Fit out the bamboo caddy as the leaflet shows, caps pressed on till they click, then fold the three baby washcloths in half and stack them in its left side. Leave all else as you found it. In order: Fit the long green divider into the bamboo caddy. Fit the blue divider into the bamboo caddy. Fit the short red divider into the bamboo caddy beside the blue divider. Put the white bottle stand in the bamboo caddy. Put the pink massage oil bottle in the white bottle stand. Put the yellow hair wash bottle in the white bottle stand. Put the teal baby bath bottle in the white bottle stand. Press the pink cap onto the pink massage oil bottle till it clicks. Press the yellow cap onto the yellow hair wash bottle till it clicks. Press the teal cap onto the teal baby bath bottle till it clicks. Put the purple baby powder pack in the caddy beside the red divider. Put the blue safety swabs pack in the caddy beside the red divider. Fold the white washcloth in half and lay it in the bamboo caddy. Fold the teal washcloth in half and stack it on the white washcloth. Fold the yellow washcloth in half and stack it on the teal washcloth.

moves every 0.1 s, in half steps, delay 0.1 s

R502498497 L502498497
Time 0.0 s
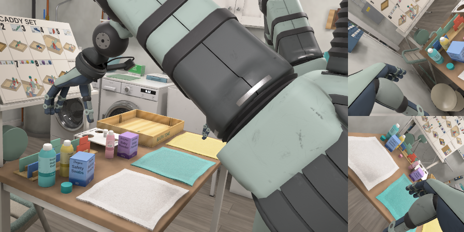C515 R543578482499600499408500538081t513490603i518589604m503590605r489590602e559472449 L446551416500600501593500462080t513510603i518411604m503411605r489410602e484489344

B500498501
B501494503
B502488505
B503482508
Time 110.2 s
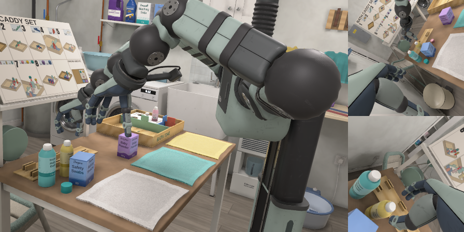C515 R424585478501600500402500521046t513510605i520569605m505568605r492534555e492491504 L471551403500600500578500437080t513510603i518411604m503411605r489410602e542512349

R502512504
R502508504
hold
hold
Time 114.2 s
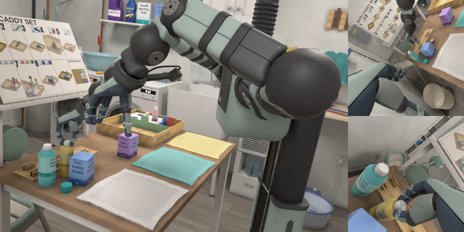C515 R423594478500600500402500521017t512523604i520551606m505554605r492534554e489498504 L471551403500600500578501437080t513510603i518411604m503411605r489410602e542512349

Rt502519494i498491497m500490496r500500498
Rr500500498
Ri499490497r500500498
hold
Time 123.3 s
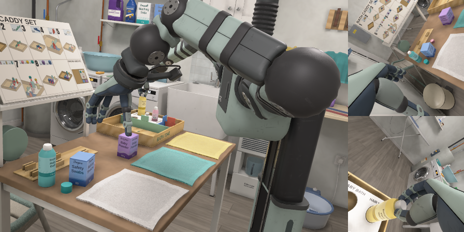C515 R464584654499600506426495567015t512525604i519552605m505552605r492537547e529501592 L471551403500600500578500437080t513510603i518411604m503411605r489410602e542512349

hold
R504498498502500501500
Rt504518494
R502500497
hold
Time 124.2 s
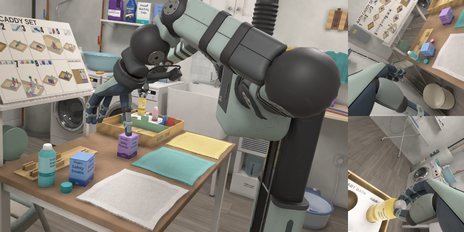C515 R464585654499600507426495566015t513525604i520552605m505552605r492537547e528502592 L471551403500600500578500437080t513510603i518411604m503411605r489410602e542512349

R504508498
R501506498
R501506498
R502508497
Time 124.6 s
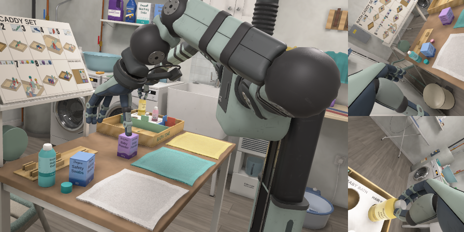C515 R464587654499600507426495567015t513525604i520552605m505552605r492537547e528503593 L471551403500600500578500437080t513510603i518411604m503411605r489410602e542512349

R504508498
R504508498
R503506499e504512505
R501506498e504512505
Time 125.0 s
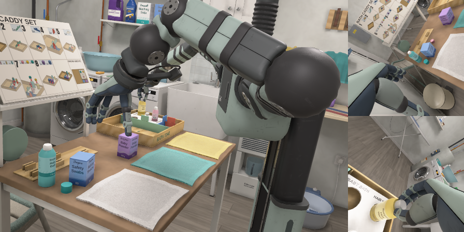C515 R464590654499600507426495567015t513525604i520552605m505552605r492537547e527505593 L471551403500600500578500437080t513510603i518411604m503411605r489410602e542512349

R501506498e497508501
R504506498
R504504498
R502502497t502518494
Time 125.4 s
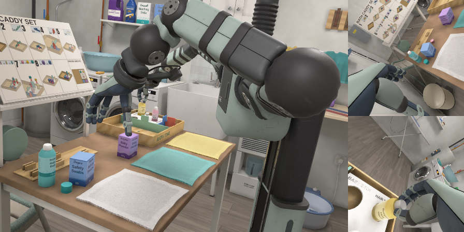C515 R464592654499600507426495567015t513525604i520552605m505552605r492537547e528507594 L471551403500600500578500437080t513510603i518411604m503411605r489410602e542512349

hold
R503502499
hold
hold
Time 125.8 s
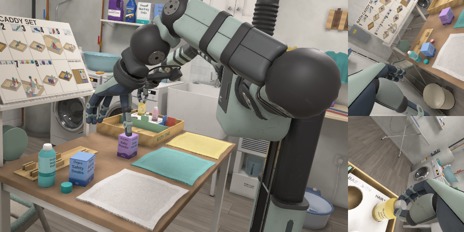C515 R464592654499600507426494567015t512525604i519552605m505552605r492537547e528507594 L471551403500600500578500437080t513510603i518411604m503411605r489410602e542512349

R503498499
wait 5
Rt501510497i499493498m500498499
Rt500501500i500499500m500499500
Rt500499500i500501500m500501500
hold
Rt500499500i500501500m500501500
Ri500501500m500502500
Rt500496500i500504500m500505500
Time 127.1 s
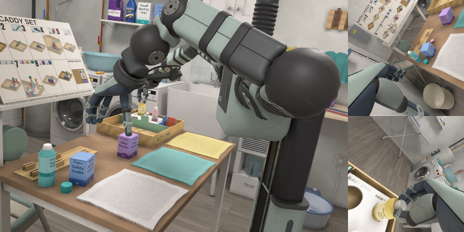C515 R464592654499600507426495567019t512523604i520554606m505553605r492537547e528507594 L471551403500600500578500437080t513510603i518411604m503411605r489410602e542512349

Rt500491500i500509500m500511500r500499504
Rt501490500i500510500m500511500r500497505
Rt501494500i500507500m500506500r500498506
R504498498t500498500r500499504
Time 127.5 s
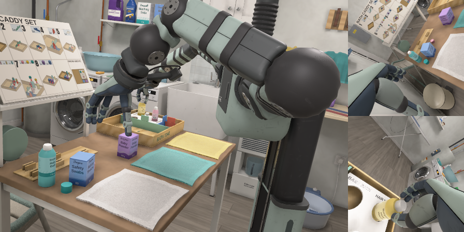C515 R464592654499600507426495567037t512514604i520563606m505564605r492534551e528507594 L471551403500600500578500437080t513510603i518411604m503411605r489410602e542512349

Rr500500503
Rt500501500r500500502
hold
hold
R501488498499500502500
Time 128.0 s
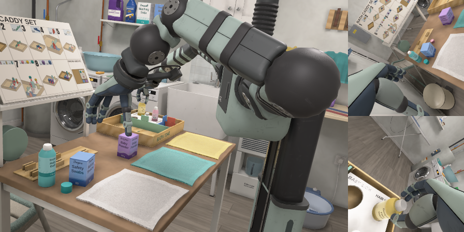C515 R464592654499600507426495567038t513514604i520565606m505565605r492534555e528507594 L471551403500600500578500437080t513510603i518411604m503411605r489410602e542512349

R501476498497500501500t500499500i500501500m500501500
R503466499496500500500
R500460496494500499500t500498500
R497458477492498498500i500501500m500501500
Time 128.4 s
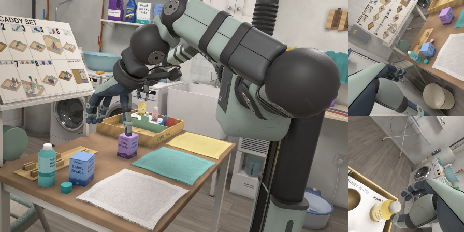C515 R464587654499600504426496567039t513513604i520565606m505565605r492534555e529505593 L471551403500600500578500437080t513510603i518411604m503411605r489410602e542512349

R493460456493494500500m500501500
R489474433496492500500
R485488415498490499500i500501500m500501500
R482492405500488500500
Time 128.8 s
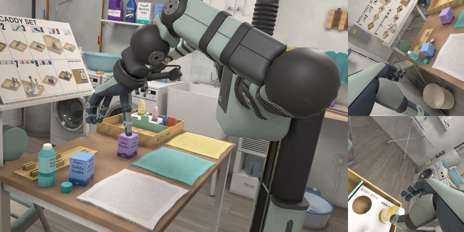C515 R462581643500600500422500563041t513512604i520566606m505566605r492534555e530497591 L471551403500600500578500437080t513510603i518411604m503411605r489410602e542512349

R483494404500488500500
R484496405500488500500
R483496406500488500500t500499500e496476484
R482494405500488500500e493480484
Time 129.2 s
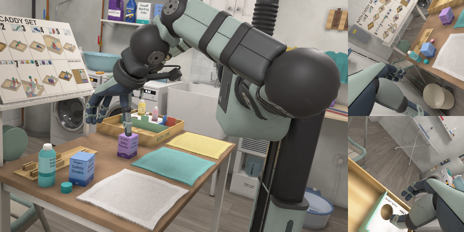C515 R458580622500600501417499556042t513512604i520567606m505567605r492534555e531489587 L471551403500600500578500437080t513510603i518411604m503411605r489410602e542512349

R483494406500490500500
R483494406500490500500
R483496406498488499500
R482496405498488499500
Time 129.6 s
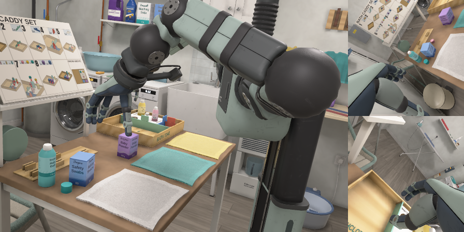C515 R454579602500600501413499549043t512512604i520567606m505567605r492534555e528484582 L471551403500600500578500437080t513510603i518411604m503411605r489410602e542512349

R481496407500488500500
R481496407500488500500
R481496407499488502500i500501500m500501500
R481498407499490502500
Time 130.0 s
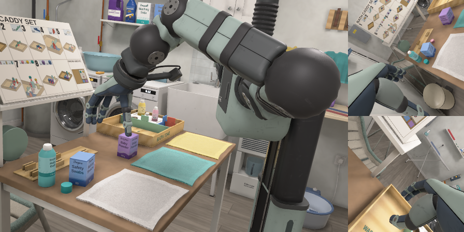C515 R449578581500600501409499541043t512512604i520567606m505567605r492534555e522480576 L471551403500600500578500437080t513510603i518411604m503411605r489410602e542512349

R481498407500490500500
R479498406500488500500e460494458
R476498407500488500500
R477498410498490499500
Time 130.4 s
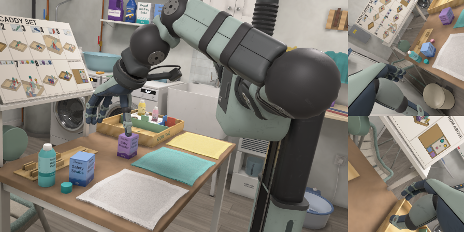C515 R444578561499600501406499533044t512512604i520568606m505568605r492534555e514478567 L471551403500600500578500437080t513510603i518411604m503411605r489410602e542512349

R477498410498490499500t500499500
R475498409499490502500
R475500409499490502500
R475500409500490500500
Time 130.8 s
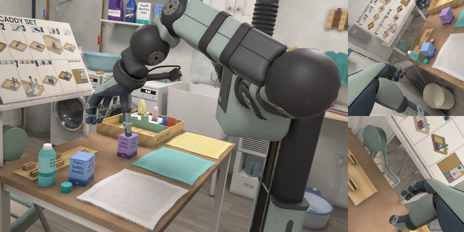C515 R438578540499600500403499526044t512511604i520568606m505568605r492534555e506477555 L471551403500600500578500437080t513510603i518411604m503411605r489410602e542512349

R477500410500490500500
R476498411499490502500
R476498411499488502500
R477500410500488500500
